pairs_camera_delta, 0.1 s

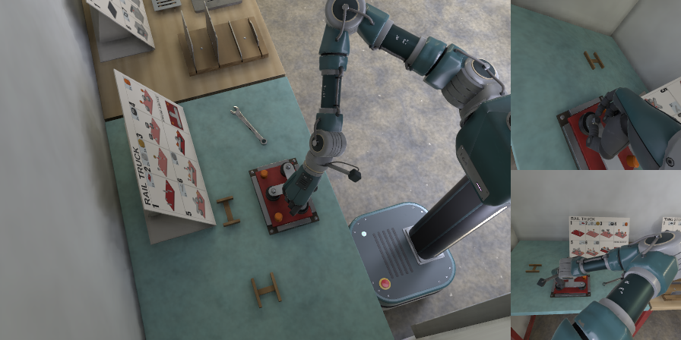R 129 96 1270, 0 41 91, -62 71 -32, 8, tips 18 31 106, 18 63 108, 6 43 74, -10 40 65, -22 39 59. Base. Camera 1245, 0 -42 -91

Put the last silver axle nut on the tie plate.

position x=-2 y=+1 z=-1 rotation rx=-0.5 ry=-3.1 rz=-6.8 grip=+1 thumb thumb_x=+0 thumb_y=+0 thumb_z=+0 index index_x=-1 index_y=+0 index_z=+0 middle middle_x=+0 middle_y=+1 middle_z=-1 ring ring_x=+0 ring_y=+0 ring_z=+1 little little_x=+0 little_y=+0 little_z=+1 | base forward=+0 left=+0 turn_left=+0.0
